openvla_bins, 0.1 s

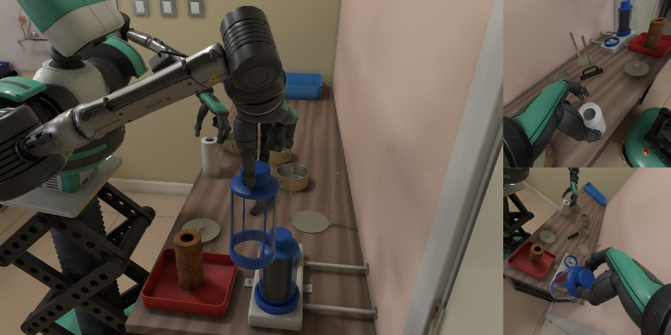R 4 4 569, -1 88 48, 20 -47 86, 34, tips 16 22 124, 24 71 125, 6 72 126, -10 43 56, -22 42 50. L -134 -100 1246, -19 96 19, -85 -26 46, 76, tips 15 -1 125, 24 -92 125, 6 -92 126, -10 -40 66, -22 -39 60. Base. Camera 656, 0 -88 -48

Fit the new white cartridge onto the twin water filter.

128 128 128 128 128 128 52 128 128 128 128 128 128 128 128 128 128 128 128 128 128 128 128 130 129 128 128 128 190 128 133 127 128 125 127 128 126 128 128 128 128 129 128 129 128 128 128
